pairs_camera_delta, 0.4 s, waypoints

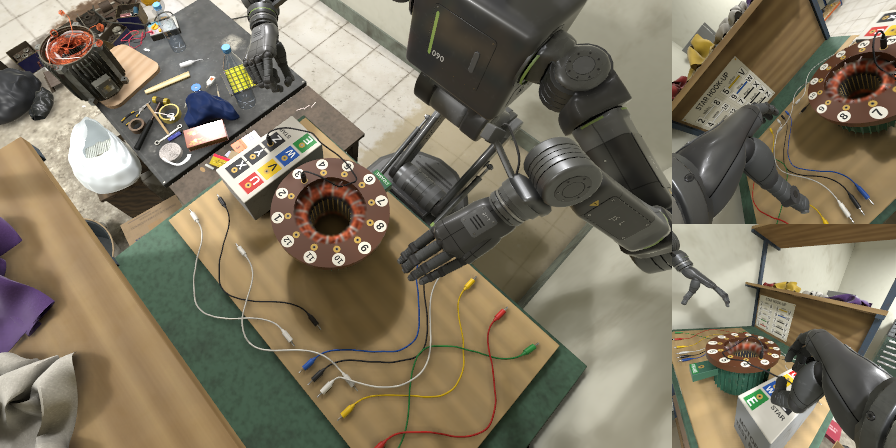R -111 -291 745, 36 80 48, -28 58 -76, 15, tips 17 26 106, 17 67 107, 6 44 74, -10 40 66, -22 39 59. L 182 41 602, -6 42 91, 90 -38 23, 96, tips 15 28 114, 21 -121 115, 4 -121 116, -13 -122 112, -28 -118 92. Base. Camera 832, -2 -37 -93

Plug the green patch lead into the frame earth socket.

R: position x=+0 y=+0 z=+0 grip=+1 thumb thumb_x=+0 thumb_y=+0 thumb_z=+0 index index_x=+0 index_y=+0 index_z=+0 middle middle_x=+0 middle_y=+0 middle_z=+0 ring ring_x=+0 ring_y=+0 ring_z=-1 little little_x=+0 little_y=+0 little_z=+0 | L: position x=+12 y=+12 z=-7 rotation rx=+0.9 ry=+0.1 rz=-1.1 thumb thumb_x=+0 thumb_y=+0 thumb_z=+0 index index_x=+0 index_y=+1 index_z=+0 middle middle_x=+0 middle_y=+1 middle_z=+0 ring ring_x=+0 ring_y=+1 ring_z=+0 little little_x=+0 little_y=+0 little_z=+0 | base forward=+0 left=+0 turn_left=+0.0
